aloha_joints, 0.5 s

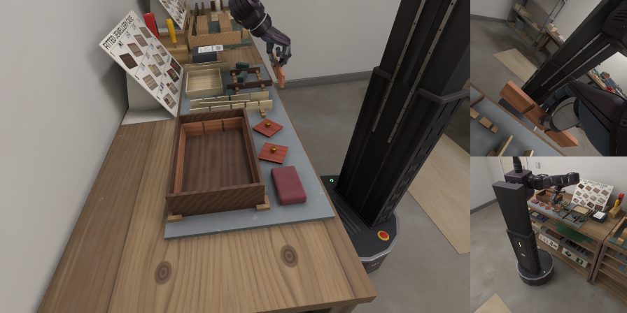R joints 87 48 -119 109 117 -74 -116, 314 -169 1010, -3 1 -100, -96 27 4, 5, tips 13 29 105, 20 46 105, 5 46 105, -8 33 50, -18 33 45. Torso joints 831. Base. Camera 692 500 1319, -22 -70 -68, -93 36 -7
[1.514, 0.841, -2.075, 1.899, 2.039, -1.288, -2.017, 0.06, 0.013, 0.029, 0.105, 0.020, 0.046, 0.105, 0.005, 0.046, 0.105, -0.008, 0.033, 0.050, -0.018, 0.033, 0.045, 0.831, 0.000, 0.000, 0.000]

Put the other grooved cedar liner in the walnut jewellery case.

[1.514, 0.832, -2.073, 1.899, 2.040, -1.286, -2.008, 0.00, 0.014, 0.037, 0.102, 0.019, 0.042, 0.104, 0.005, 0.042, 0.104, -0.009, 0.034, 0.048, -0.018, 0.034, 0.044, 0.831, 0.007, 0.024, 0.000]
